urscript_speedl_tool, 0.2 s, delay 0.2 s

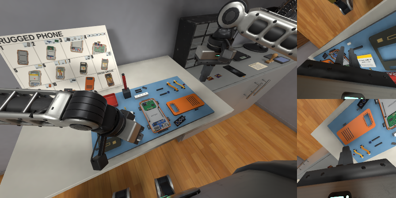R 223 266 359, 0 100 0, -100 0 -2, 0. L -39 353 157, 37 91 18, -85 25 46, 16. Base. Head -15 47. Camera 405, 0 74 68, 100 0 0

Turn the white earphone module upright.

speedl(in_tool([0.000, 0.000, 0.000, 0.00, 0.00, 0.00]), a=5) # right
rq_move(255) # right
speedl(in_tool([0.009, -0.001, -0.001, 0.15, -0.56, 1.13]), a=5) # left
rq_move(219) # left
set_base([0.000, 0.000, 0.00])
set_head([0.00, 0.00])
